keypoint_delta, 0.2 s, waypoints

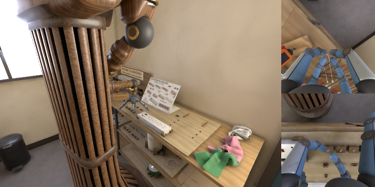R -67 641 1135, 0 100 -1, 9 1 100, 19, tips 0 -20 163, 143 0 160, 0 19 163, -146 0 158. L -439 547 1493, 0 100 0, -76 0 -65, 24, tips 0 22 179, 21 0 179, 0 -21 179, -22 0 179. Camera 677, 0 37 93, 100 0 0

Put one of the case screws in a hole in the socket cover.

R500504500499500506499500497t500500498i504500496m500500500r500500500 L500500500504500503497500497t500500500i500500500m500500500r500500500
